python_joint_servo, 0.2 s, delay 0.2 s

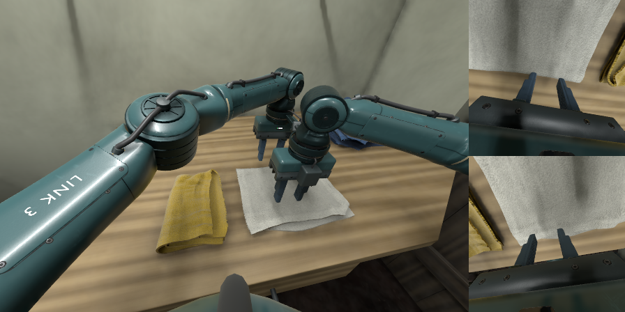R joints 88 42 -77 118 95 -97 69, 381 -124 859, -1 7 -100, 14 -99 -7, 40. L joints 100 -22 -105 28 108 -94 -124, 534 -102 854, -2 8 -100, -13 99 8, 40. Torso joints 240. Base. Head 0 38. Camera 116 1 1181, 79 0 -62, 0 -100 0
right.servo_j([1.532, 0.727, -1.351, 2.059, 1.665, -1.689, 1.196])
right.gripper.move(0.040)
left.servo_j([1.739, -0.386, -1.826, 0.486, 1.888, -1.637, -2.156])
left.gripper.move(0.040)
torso.move(0.240)
base.move(0.000, 0.000, 0.000)
head.move(0.002, 0.663)

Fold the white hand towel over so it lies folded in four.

left.servo_j([1.738, -0.388, -1.826, 0.484, 1.888, -1.637, -2.157])
base.move(0.006, -0.066, 0.020)
